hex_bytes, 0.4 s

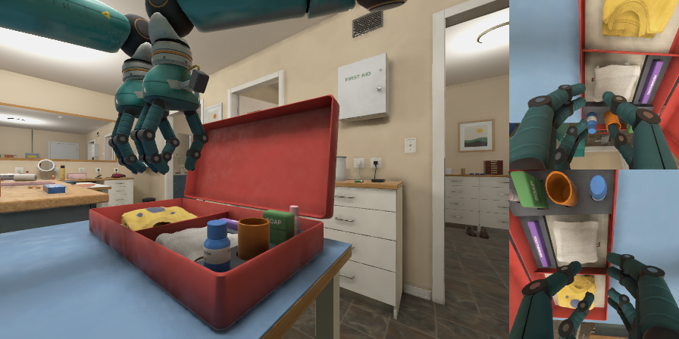R -132 -11 337, -2 99 11, -62 7 -78, 37, tips 0 -28 146, 12 26 147, -12 26 146. L -193 -10 374, 10 99 -1, 64 -6 77, 24, tips 0 21 146, 12 -20 147, -12 -20 146. Base. Head -12 0. Camera 168, 0 0 100, 100 0 0

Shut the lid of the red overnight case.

8017977217FC78554AA4F8008008008008008008008008008596AB79E83884780CCF3800800800800800800800800800800800800800800
